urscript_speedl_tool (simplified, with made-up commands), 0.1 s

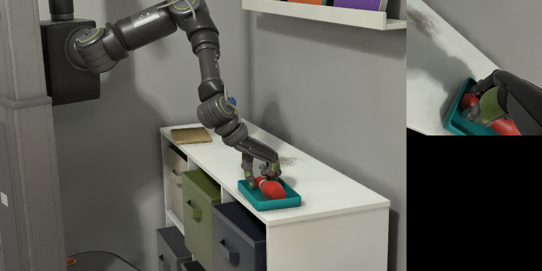R 120 521 1547, 0 100 0, 99 0 13, 25, tips 16 28 115, 26 69 114, 7 69 115, -12 47 64, -26 44 58. Camera 546, -1 25 97, 100 4 0

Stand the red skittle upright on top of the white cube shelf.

speedl(in_tool([0.000, 0.000, 0.000, 0.00, 0.00, 0.00]), a=5)
rq_move(228)
set_thumb([0.016, 0.081, -0.054])
set_index([-0.007, -0.016, -0.002])
set_middle([-0.004, -0.001, -0.016])
set_ring([0.000, -0.001, -0.015])
set_little([0.000, 0.000, -0.010])
